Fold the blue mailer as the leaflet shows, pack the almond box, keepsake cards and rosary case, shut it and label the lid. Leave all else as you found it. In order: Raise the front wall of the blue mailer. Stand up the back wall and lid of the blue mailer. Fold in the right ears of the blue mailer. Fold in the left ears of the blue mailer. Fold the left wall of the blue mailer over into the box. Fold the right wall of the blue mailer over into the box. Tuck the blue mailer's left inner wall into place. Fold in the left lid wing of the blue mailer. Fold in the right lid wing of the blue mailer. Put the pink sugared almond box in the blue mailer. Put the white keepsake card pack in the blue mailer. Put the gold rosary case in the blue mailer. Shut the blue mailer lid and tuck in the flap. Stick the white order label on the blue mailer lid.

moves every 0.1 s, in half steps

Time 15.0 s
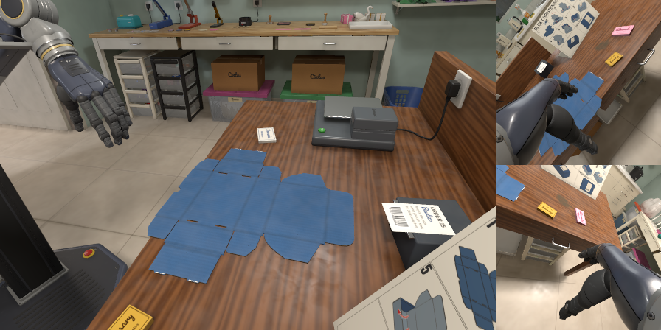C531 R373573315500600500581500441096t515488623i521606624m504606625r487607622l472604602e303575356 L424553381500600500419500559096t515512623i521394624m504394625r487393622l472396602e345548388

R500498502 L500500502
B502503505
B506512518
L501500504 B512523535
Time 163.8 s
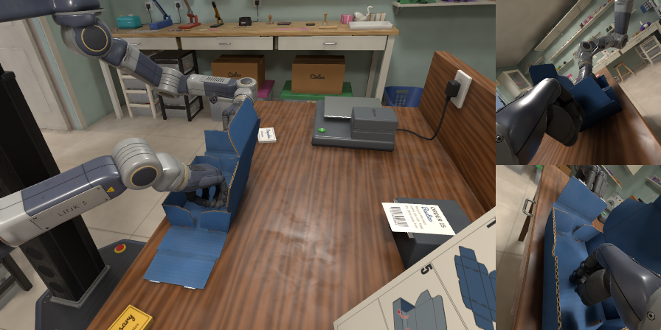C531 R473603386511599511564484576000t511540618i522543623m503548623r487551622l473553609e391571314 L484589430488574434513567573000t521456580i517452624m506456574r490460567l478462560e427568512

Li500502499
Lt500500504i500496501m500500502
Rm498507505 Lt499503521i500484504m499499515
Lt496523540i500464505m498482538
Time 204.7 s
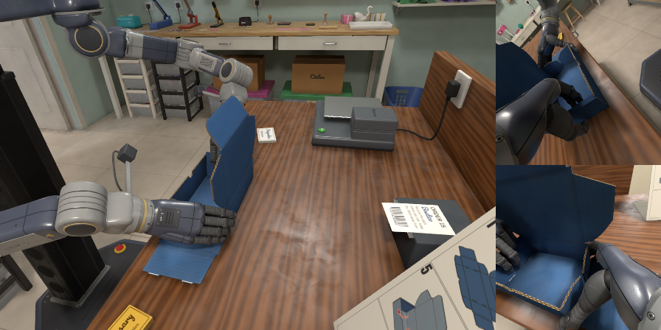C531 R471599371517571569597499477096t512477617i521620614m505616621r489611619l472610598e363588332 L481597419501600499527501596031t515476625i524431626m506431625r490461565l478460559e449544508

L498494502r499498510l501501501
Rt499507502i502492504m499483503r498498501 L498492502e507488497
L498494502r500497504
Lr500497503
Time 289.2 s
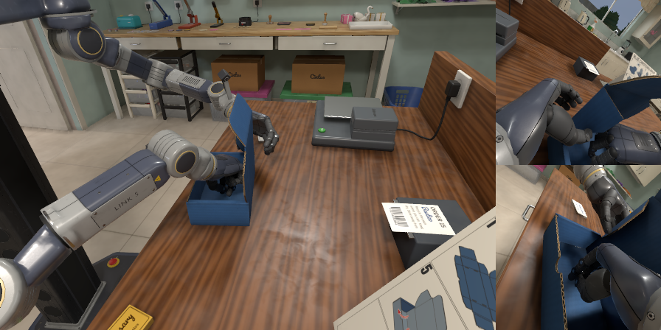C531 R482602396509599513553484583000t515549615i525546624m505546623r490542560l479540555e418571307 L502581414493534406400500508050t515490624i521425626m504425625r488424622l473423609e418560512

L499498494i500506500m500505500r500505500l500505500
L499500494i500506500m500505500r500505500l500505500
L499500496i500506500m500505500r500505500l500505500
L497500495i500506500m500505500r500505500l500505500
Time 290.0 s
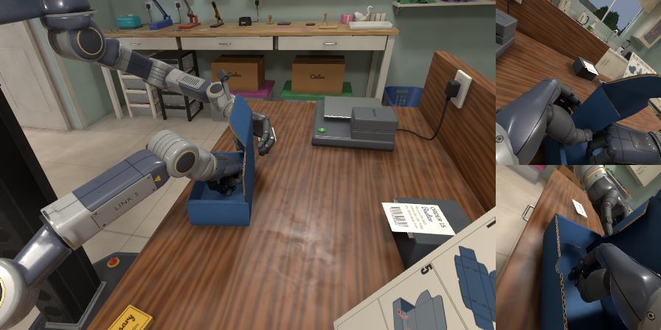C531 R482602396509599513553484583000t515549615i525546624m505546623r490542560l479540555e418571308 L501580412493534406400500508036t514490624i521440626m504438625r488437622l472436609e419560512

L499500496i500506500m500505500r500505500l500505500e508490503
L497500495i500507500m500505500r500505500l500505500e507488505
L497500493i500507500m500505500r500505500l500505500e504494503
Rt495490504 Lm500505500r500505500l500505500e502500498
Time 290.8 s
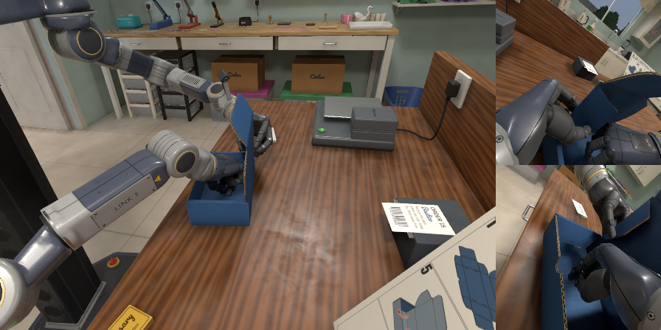C531 R482602396509599513553484583000t515549615i525546624m505546623r490542560l479540555e418571307 L501580411493534406400500508016t515480624i521452625m504447624r488451622l472450609e420558512

L504500499t502470492i498516492m500506497r500503499
L504500501t501486497i498512494m500503499
L506500503t500493500i497510496m500503501
Lt501492499i498511495
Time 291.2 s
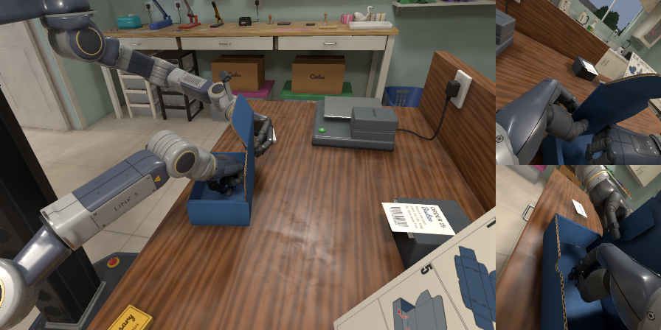C531 R482602395509599513553484583000t515549615i525546624m505546623r490542560l479540555e418571307 L502580411493534406400500508004t515473623i521455624m504452623r488453621l472451609e421559512

L502500500t501488497i498512494m500503500
Lt501484495i497513493m500503498
Lt501481494i497514493
Lt501484495i498513493
Lt501481494i497515492m501503498
Lt501480494i497516492
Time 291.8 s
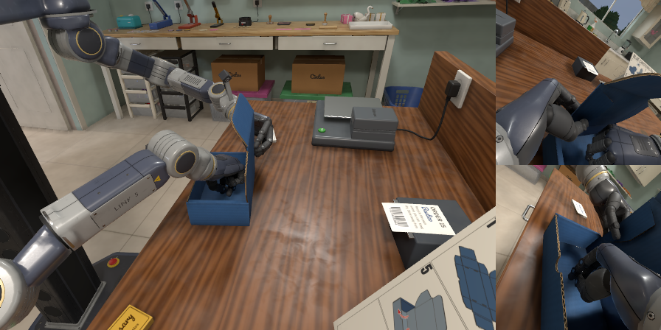C531 R482602395509599513553484583000t515549615i525546624m505546623r490542560l479540555e418571307 L502580411493534406400500508003t515472623i521455624m504454623r488453621l472451609e421558512

Lt501477493m501507498
Lt501476493
Lm500507498
hold
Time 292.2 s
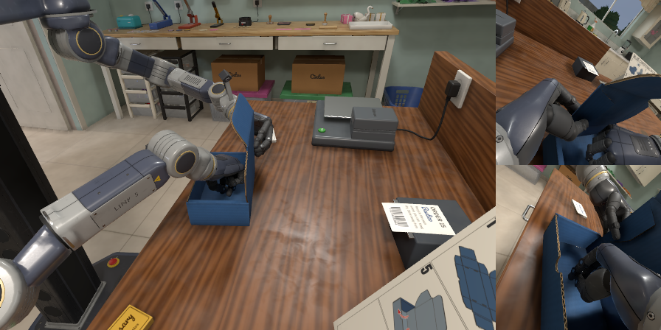C531 R482602395509599513553484583000t515549615i525546624m505546623r490542560l479540555e418571307 L503580411493534406400500508002t515473624i521456623m504456624r488453621l472451609e421558512

Lt501482495i498510495m500504498
Lt500495499i499503499m502501499
Lt500501500i500499501m502499500r500499500l500499500
Lt500502500i500499501m501498500r500497500l500497500
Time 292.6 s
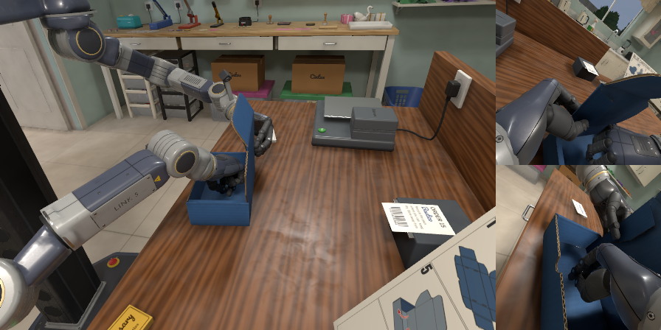C531 R482602395509599513553484583000t515549615i525546624m505546623r490542560l479540555e418571307 L503580411493534406400500508004t515474624i521455624m505455624r488453621l472451609e421558512

Lt500503500i500498501m500497500r500496500l500496500
Lt500503500i500495501m500494501r500494500l500495500
Rt495491503 Lt500510499i500478501m500481501r500483500l500483500
Lt500518500i500470502m500470503r500474501l500478501
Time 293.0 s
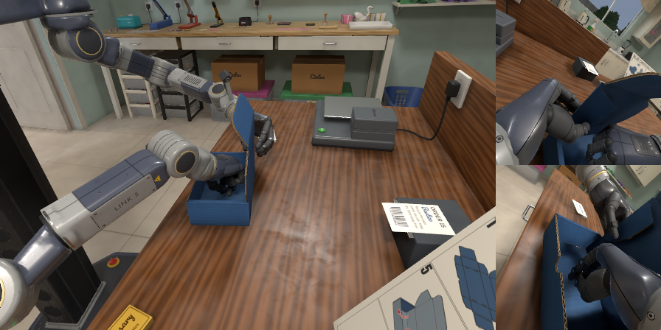C531 R482602395509599513553484583000t515549615i525546624m505546623r490542560l479540555e418571307 L503580411493534406400500508020t515480624i521447625m505446625r488444621l472442610e421559512

Lt500522499i500474501m500478501l500478500
Rt495491504 Lt500518498i500485499m499487499l500486500
Lt501511498i500494499m499493499r500492499l501491499
Lt500503499
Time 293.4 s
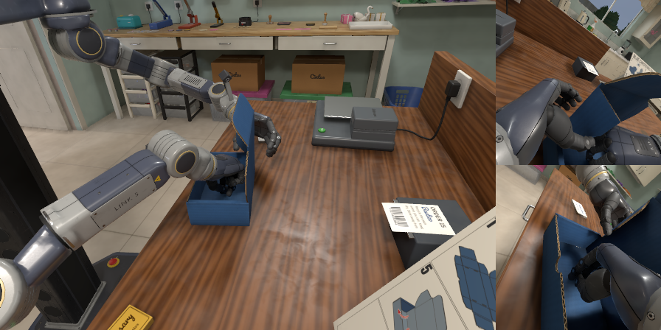C531 R482602395509599513553484583000t515549615i525546624m505546623r490542560l479540555e418571307 L503580411493534406400500508069t515505622i521420625m504421625r488422622l472419610e421559511

Lt499498500
Lt502496501
Lt502494501
Lt503493501
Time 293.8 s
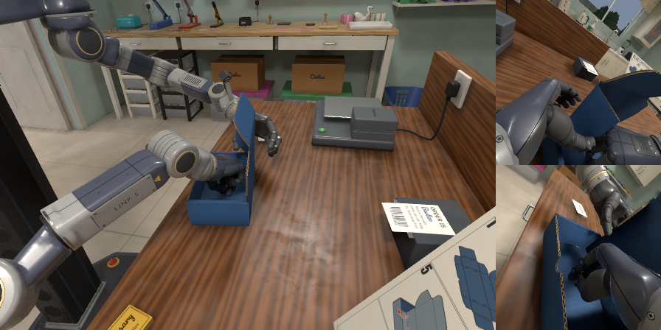C531 R482602395509599513553484583000t515550615i525546624m505546623r490542560l479540555e418571307 L503580411493534406400500508068t516502623i521419626m504419626r488418621l473416609e421559511

Lt504494501
Lt501494501
hold
Lt499495500
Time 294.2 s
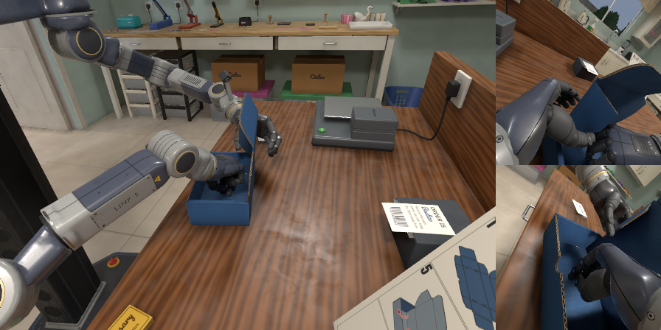C531 R482602395509599513553484583000t515550615i525546624m505546623r490542560l479540555e418571307 L502580411493534406400500508064t517497624i521419626m504419626r488418621l473416609e421559511

Lt499495500
hold
Lt499496500
hold
Lt498496501
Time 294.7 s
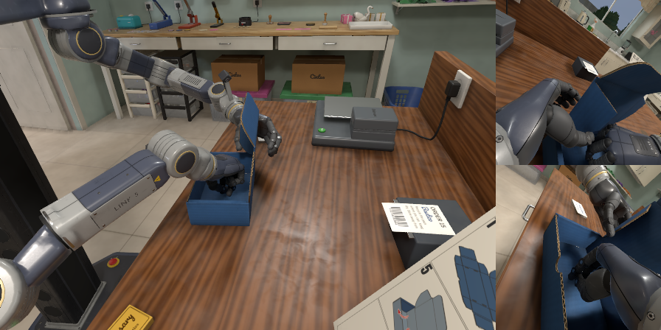C531 R482602395509599513553484583000t515550615i525546624m505546623r490542560l479540555e418571307 L502580411493534406400500508062t516495624i521419626m504419626r488418621l473416609e421559512

hold
hold
hold
Lt499497500
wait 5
Lt500498500
hold
hold
hold
Lt501498499
hold
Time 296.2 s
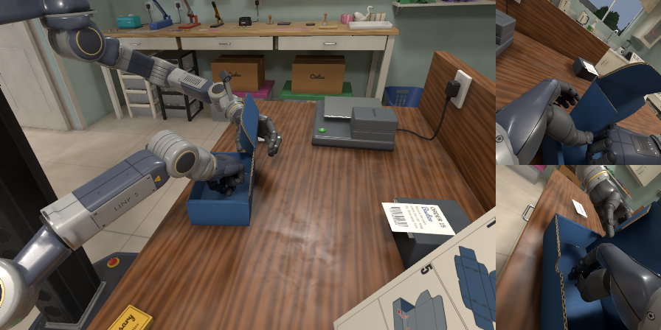C531 R482602395509599513553484583000t515550615i525546624m505546623r490542560l479540555e418571307 L503580411493534406400500508061t515495624i521419626m504419626r488418621l473416609e421559512

hold
Lt501498500
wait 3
Lt500499501
L500500502
L497500508
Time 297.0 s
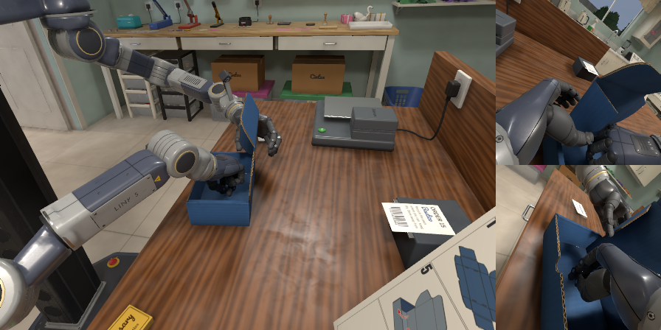C531 R482602395509599513553484583000t515550615i525546624m505546623r490542560l479540555e418571307 L502580412493534406400500508062t515496624i521419626m504419626r488418621l473416609e421559512

L494498513t501498500
L493498519
L493498527t501497500
L495498538
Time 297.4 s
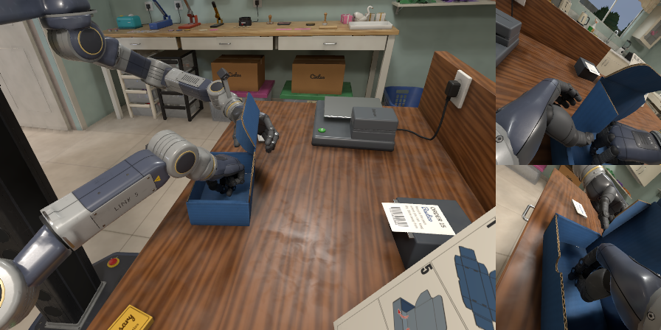C531 R482602395509599513553484583000t515550615i525546624m505546623r490542560l479540555e418571307 L501580417493534406400500508062t515496624i521419626m504419626r488418621l473416609e417560513

L493498548
L489498559
L486498567e455502512
L481494572t500499500
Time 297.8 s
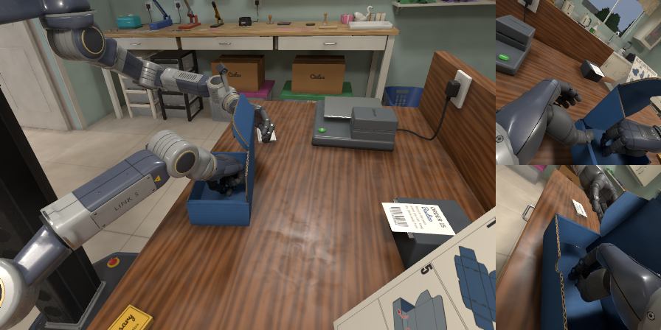C531 R482602395509599513553484583000t515550615i525546624m505546623r490542560l479540555e418571307 L499580431493534406400500507060t516493624i521419626m504419626r488418621l473416609e408561515

L476488577t499498500
L472482578t499496500
L473480568t500495500e457486515
L485486538t500496500
